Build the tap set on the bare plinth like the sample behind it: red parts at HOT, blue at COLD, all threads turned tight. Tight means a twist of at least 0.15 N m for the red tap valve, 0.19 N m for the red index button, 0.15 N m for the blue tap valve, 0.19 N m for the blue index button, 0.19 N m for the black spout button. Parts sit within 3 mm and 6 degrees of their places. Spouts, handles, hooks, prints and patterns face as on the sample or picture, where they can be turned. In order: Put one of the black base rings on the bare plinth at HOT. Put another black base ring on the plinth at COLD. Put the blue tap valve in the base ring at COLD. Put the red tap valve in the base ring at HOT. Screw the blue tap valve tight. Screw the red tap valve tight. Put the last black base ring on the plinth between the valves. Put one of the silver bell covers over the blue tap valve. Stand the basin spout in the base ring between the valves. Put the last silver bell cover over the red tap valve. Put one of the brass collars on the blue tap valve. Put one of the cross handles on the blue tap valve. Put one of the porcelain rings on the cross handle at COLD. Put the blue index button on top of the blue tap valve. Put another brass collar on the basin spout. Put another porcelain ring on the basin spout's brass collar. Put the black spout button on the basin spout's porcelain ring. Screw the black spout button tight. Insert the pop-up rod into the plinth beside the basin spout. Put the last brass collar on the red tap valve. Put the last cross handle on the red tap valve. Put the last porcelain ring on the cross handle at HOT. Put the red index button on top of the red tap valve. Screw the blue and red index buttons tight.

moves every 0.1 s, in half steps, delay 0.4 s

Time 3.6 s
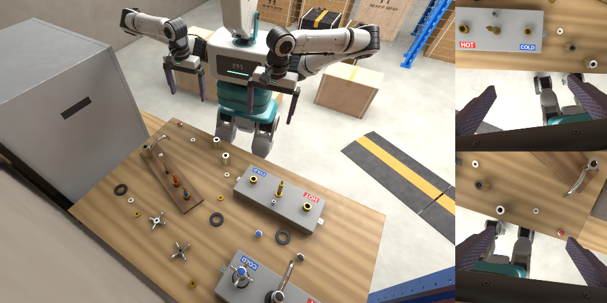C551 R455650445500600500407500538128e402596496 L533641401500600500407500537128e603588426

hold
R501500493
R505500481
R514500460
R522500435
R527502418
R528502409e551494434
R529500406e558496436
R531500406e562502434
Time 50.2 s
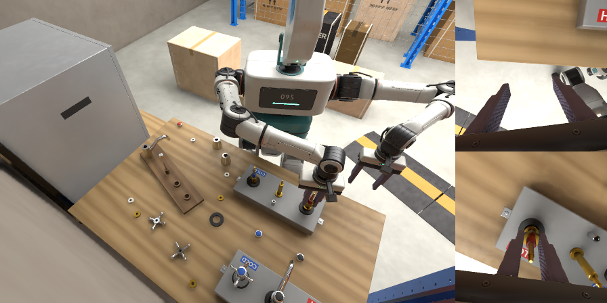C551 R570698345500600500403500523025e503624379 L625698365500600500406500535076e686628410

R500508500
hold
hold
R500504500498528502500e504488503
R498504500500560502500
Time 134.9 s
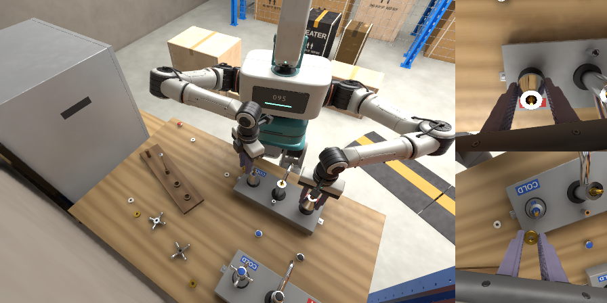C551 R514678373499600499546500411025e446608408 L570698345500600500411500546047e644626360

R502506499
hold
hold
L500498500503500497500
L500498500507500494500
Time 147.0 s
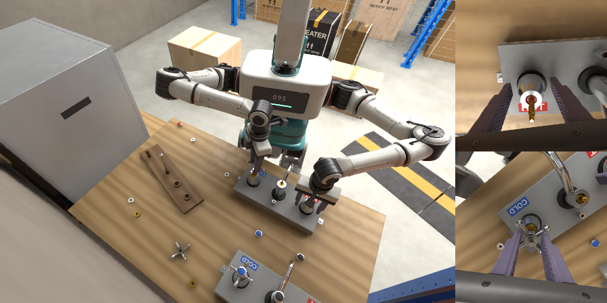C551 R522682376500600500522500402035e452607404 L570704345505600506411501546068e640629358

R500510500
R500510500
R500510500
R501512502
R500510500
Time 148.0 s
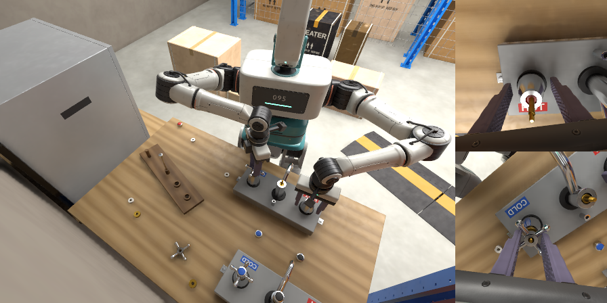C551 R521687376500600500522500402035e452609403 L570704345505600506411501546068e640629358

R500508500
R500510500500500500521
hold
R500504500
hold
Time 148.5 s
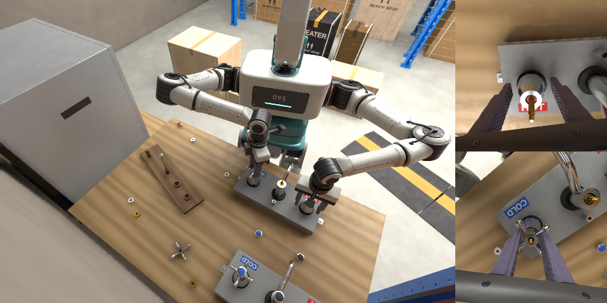C551 R521690376500600500522500402035e452610402 L570704345505600506411501546068e640629358

hold
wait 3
R500486500
R500468500500500500485
R500448500
R495436504
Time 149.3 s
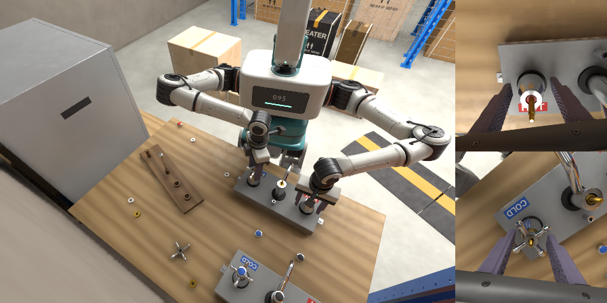C551 R521691376500600500522500402056e452611402 L570704345505600506411501546068e640629358

R477448513
R455472523
R433502535
R420524541
R428552539
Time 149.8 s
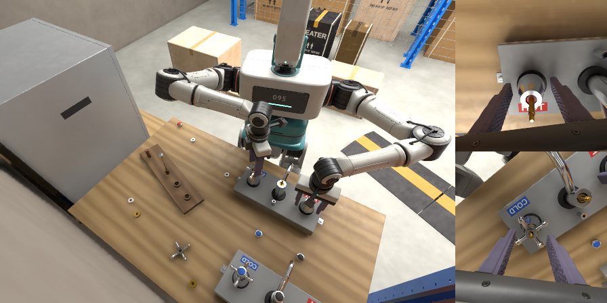C551 R521681376500600499522499402046e452606404 L570704345505600506411501546068e640629358

R442574531
R455588523
R464594519e473542516
R471594516
R479586512
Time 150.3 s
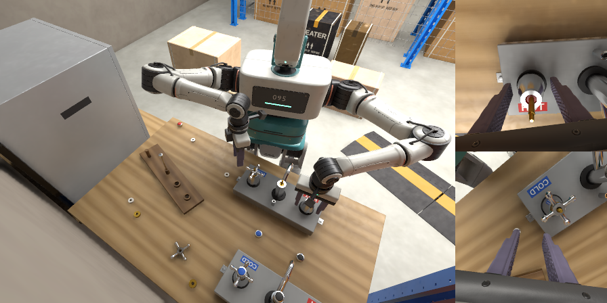C551 R504683385500600499522499402041e436610417 L570704345504600506411501546068e640629358

R486564508
R493540504
R498518501
hold
hold
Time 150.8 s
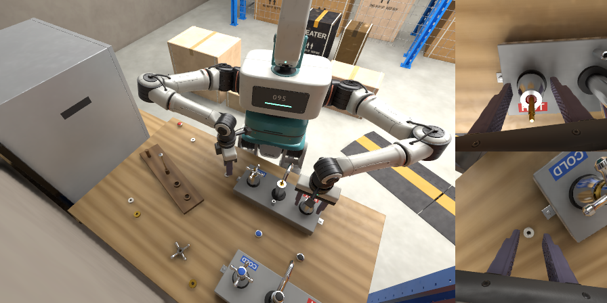C551 R495708390500600500522500402041e428623421 L570704345504600506411501546068e640628358

hold
hold
R499500498
R501500498
hold
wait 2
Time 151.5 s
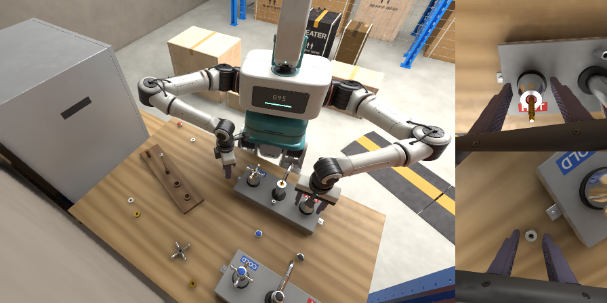C551 R494713391500600500522500402041e428626421 L570704345505600506411501546068e640628358

R498508501
R496516499502500499500
R498518499
R500514500500502500472
R500508500
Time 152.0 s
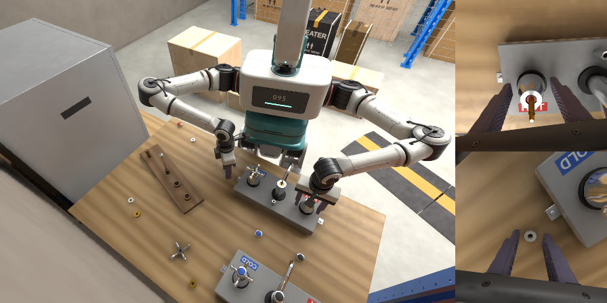C551 R494714390500600500522500402041e428626421 L570704345505600506411501546068e640628358

hold
R500500500500498500500
hold
hold
hold
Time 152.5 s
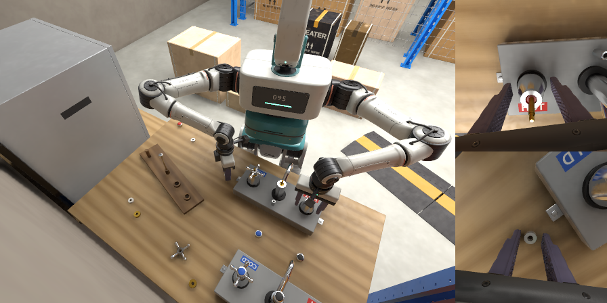C551 R493717390500600500521500402027e428628420 L570704345505600506411501546068e640628358

R500500500500500500490
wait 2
R500486500
R502468499
R511442495500498500500e510464499
R524422489500494500500
R532410483500490500500
R540408480500488500500
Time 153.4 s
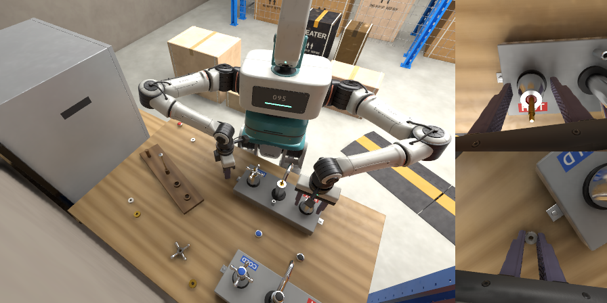C551 R493716390500600500522500402021e428627421 L570704345505600506411501546068e640628358

R545408477500486500500
R553412473502486499500
R564426468502486499500
R571446463500486500500
R567470465498490501500
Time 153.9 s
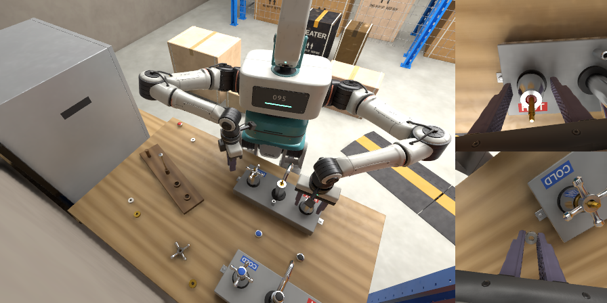C551 R500695387500600500528500404021e433616418 L570704345505600506411501546068e640629358

R555492472e551484467
R532512483499498498500
R514522492
R503518497
hold
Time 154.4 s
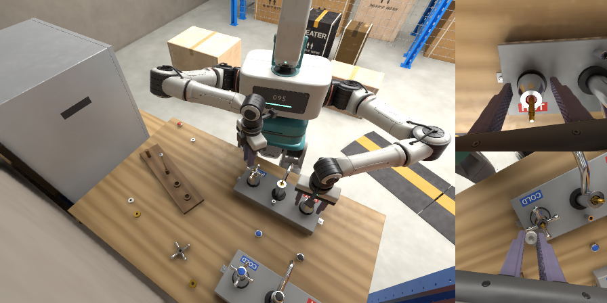C551 R517677378499600501540501408021e448607407 L570704345505600506411501546068e640629358

R500500500
hold
hold
R500504500
R499506502
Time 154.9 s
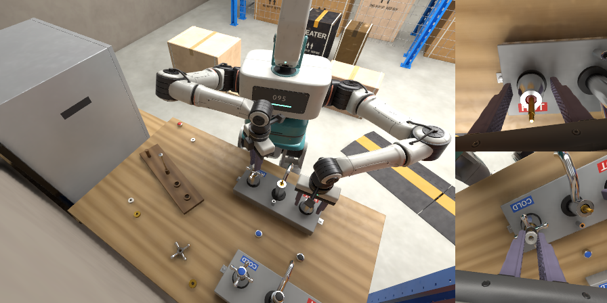C551 R522681376500600500541500409021e452607404 L570704345505600506411501546068e640629358

R499508502
R500510500
R500512500
R500512500
R500510500
R500510500
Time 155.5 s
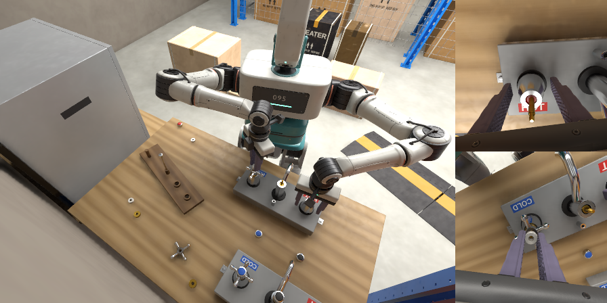C551 R521682376500600500541500409021e452608403 L570704345505600506411501546068e640629358

R500510500
R500510500
R500510500
R500508500500500500520
R500506500
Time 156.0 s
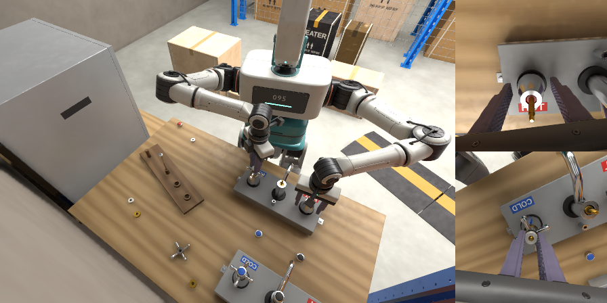C551 R522685376500600500541500409021e452609403 L570704345505600506411501546068e640629358

hold
hold
R500500500
hold
hold
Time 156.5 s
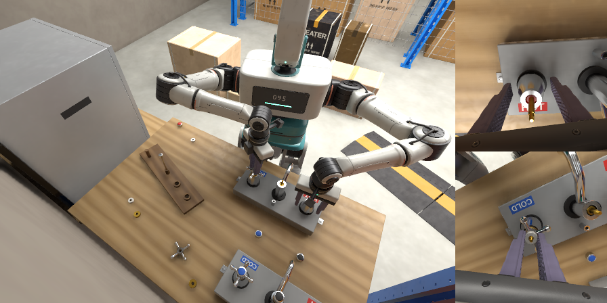C551 R521686376500600500541500409021e452610402 L570704345505600506411501546068e640628358

hold
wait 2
R500486500 L500486500
R500470500 L500468500
R494458500 L500438500
R479456498 L500416500
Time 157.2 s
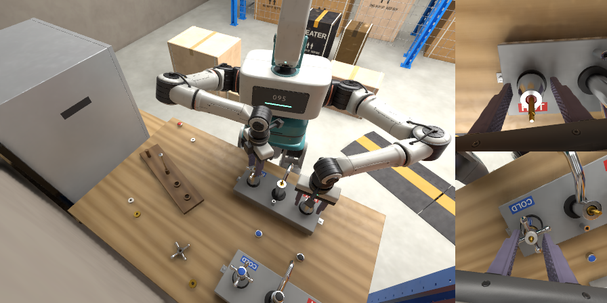C551 R521686376500600500541500409041e452610402 L570704345505600506411501546068e640629358

R452474493 L500404500
R428496487 L498406499500500500477e492456508
R410516482 L484428494
R404524475 L467456486500498500500
R401528472 L440490473500494500500
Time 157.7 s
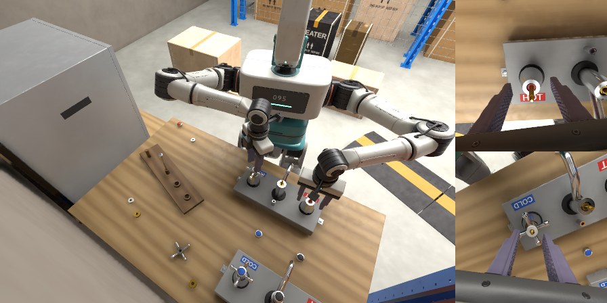C551 R519679376500600500541500409041e450607405 L570692345504600506411501546068e640624359

R401528472 L421518464498490501500
R401528472 L414542462496486501500
R403528473 L416556461495484504500
R405528473 L419564463495484504500
R403528471e477518529 L421568464495484504500
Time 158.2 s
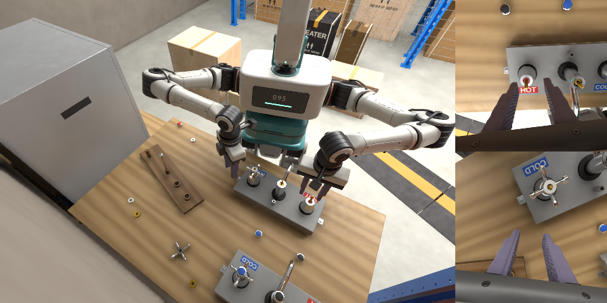C551 R496682370500600500541500409041e436614415 L563676341504600506410501544045e632616358

R403528471498500501500 L423570463495484504500
R403528473 L425570463493484504500
R403528473 L431572468494488502500
R403528471 L440570473496492501500
R403528471 L462558482
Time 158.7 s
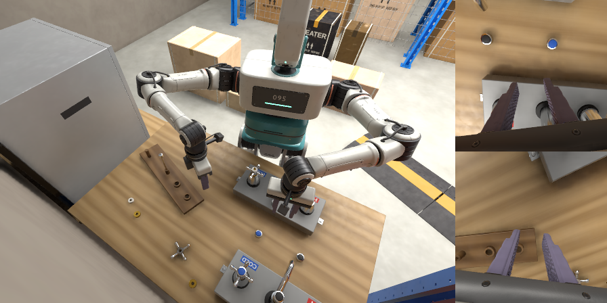C551 R466690362500600501541500409041e426622426 L538692330502600503405501530045e606624352

R403528473 L483540490
R403528473 L495520497
R403528473 L499506498
R403528471
R405530471
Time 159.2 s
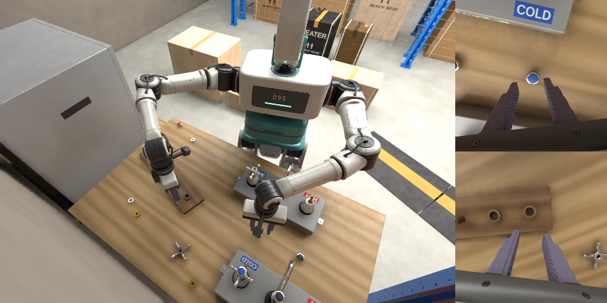C551 R440698355501600501541500409041e424628428 L524709324501600501402501522045e592634353

R411534473
R423538478
R450536485
R478530489
R494516493
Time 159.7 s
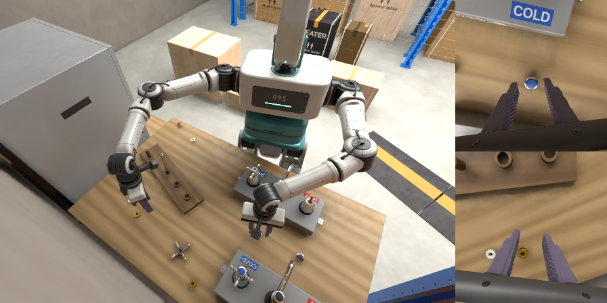C551 R416705348501600501541500409041e426633422 L523711324500600500402500522045e592634353

hold
hold
hold
R500508500 L498514501
R498514501 L498526499
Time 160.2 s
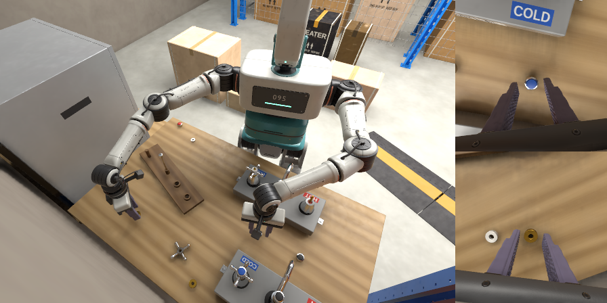C551 R404713345501600500541500409041e431638415 L523711324500600500402500522045e592634353

R498518501 L499530498500498500500
R502514499500498500475 L500524500498498501473
R502508499 L500514500
R500504500500500500500
hold
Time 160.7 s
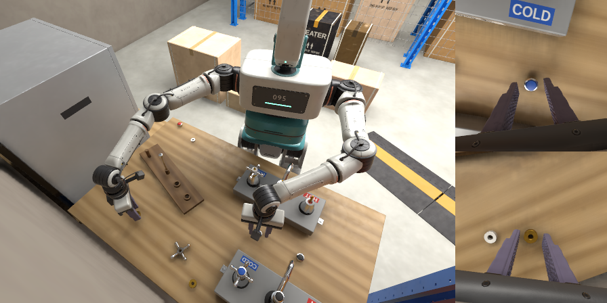C551 R404715345500600500541500409041e431639415 L523713323500600500402500522045e591636353

hold
hold
hold
hold
R500498500500500500490 L500500500500502500490
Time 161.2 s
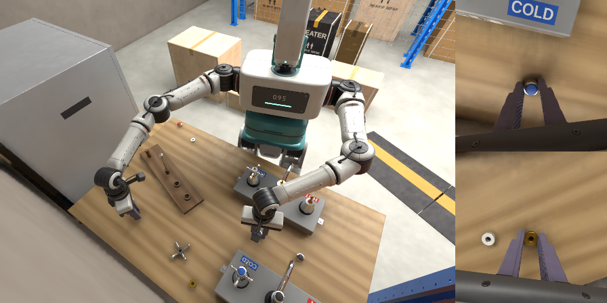C551 R404717345500600500542500409024e431640414 L523717323500600500402500521026e591637353

L500498500
R500500500 L501486502
L500470506500498500500e500476500
L499450525502496499500
L499434548502492499500
L498428567500486500500
L498430580500480500500
L497434584502476499500
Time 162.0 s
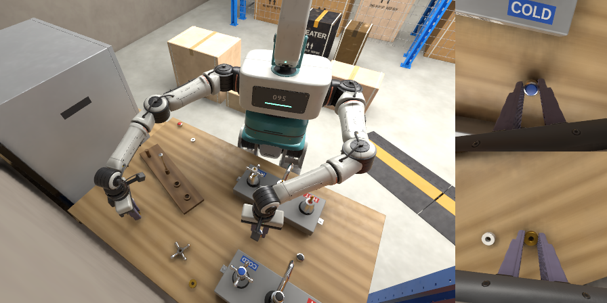C551 R404717345500600500542500409023e431640414 L523714324500600499402500521026e592635353

L497436586502476499500
L497436586502478499500
L497436586502478499500
L498438588502478499500e497450518
L498446588502478499500
